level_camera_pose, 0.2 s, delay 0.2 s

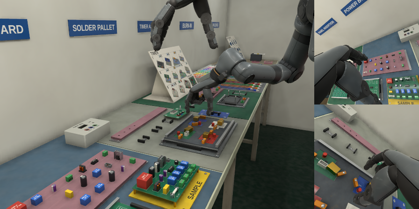R 160 317 950, 0 100 0, -87 0 49, 41, tips 19 9 124, 27 90 125, 6 44 75, -13 40 67. L 60 38 566, 0 100 0, 100 0 -2, 96, tips 17 13 122, 29 -106 123, 6 -107 125, -18 -107 121. Base. Camera 401, 0 30 96, 100 1 0
R540579488500600500413500549041t500500500i500500500m500500500r500500500 L515510391500600500600500498096t500500500i500500500m500500500r500500500 B500500500

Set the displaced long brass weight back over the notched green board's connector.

R540579487500600500413500549070t498479497i502516499m500499500
